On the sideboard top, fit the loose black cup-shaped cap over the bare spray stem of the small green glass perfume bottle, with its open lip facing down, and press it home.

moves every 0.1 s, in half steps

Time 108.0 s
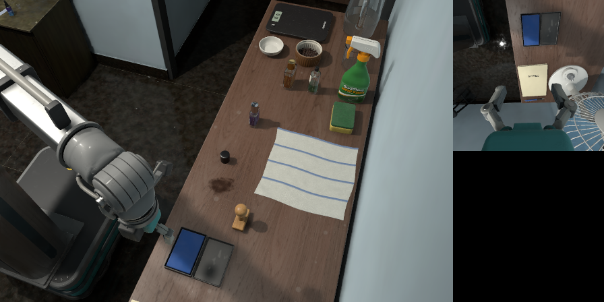C554 R455669331500600500594500465070e436620347

hold
R505500511501506498500
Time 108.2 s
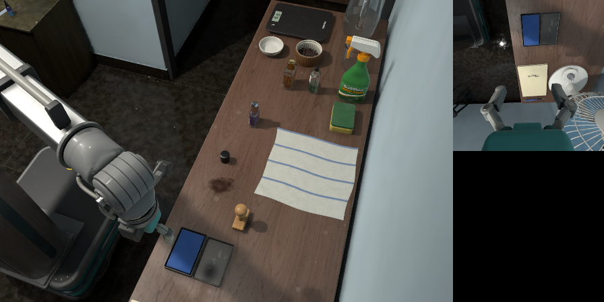C554 R455669331500600500593500464070e436620347

R512500528502512497500
R520500545503522492500
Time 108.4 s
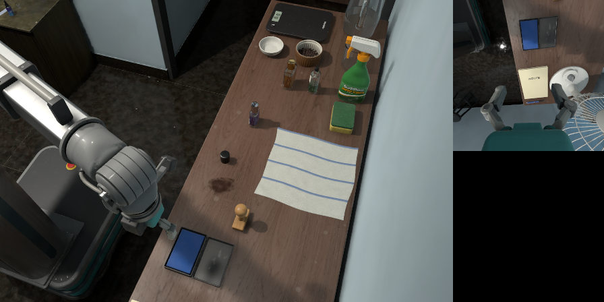C554 R457669335502600501591499459070e436620349

R527498560504530491500
R530498569505534489500
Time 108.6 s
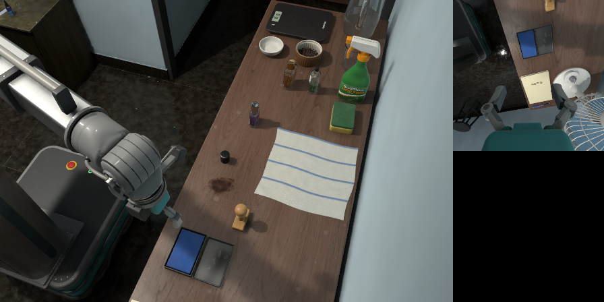C554 R460669342506600503585496448070e437620355

R532498570505534489500
R532498570507534490500
